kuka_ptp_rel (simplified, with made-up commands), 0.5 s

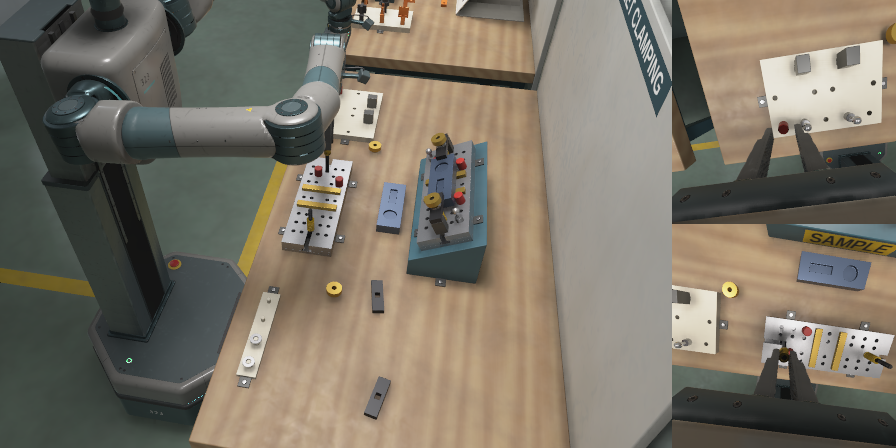R joints 97 3 -95 100 -84 85 -84, 497 110 979, 0 0 -100, 0 -100 0, 17. L joints 101 81 -108 117 -92 83 -144, 463 490 919, 0 0 -100, -1 -100 0, 38. Torso joints 700. Base. Camera 720 -1077 1936, -11 68 -72, 98 17 1

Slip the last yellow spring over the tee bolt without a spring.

R: PTP_REL {A1 -2.99, A2 -0.31, A3 -3.34, A4 -0.05, A5 -3.54, A6 -2.98, A7 0.39}
R: GRIP(0.0)
L: PTP_REL {A1 -0.12, A2 -0.02, A3 -0.08, A4 -0.01, A5 -0.11, A6 -0.17, A7 0.02}
SET_torso({t1 1.3})
